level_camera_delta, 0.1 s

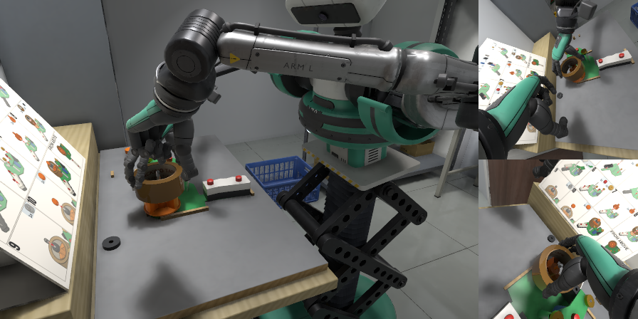R -173 324 602, 1 100 -8, -69 -5 -72, 96, tips 15 -11 123, 21 106 124, 4 107 125, -13 105 122, -28 101 104. L -105 227 435, -1 100 1, 67 1 -74, 37, tips 15 -11 113, 15 -83 114, 7 -44 74, -10 -40 66, -21 -39 60. Base. Camera 440, 0 43 90, 100 1 0

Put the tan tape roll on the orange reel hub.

R501519500500500500492t498528504i499483504m500490501r502492502l500500500 L500500500500500500499t499500500i500500500m500500500r500500500l501500500 B500500500
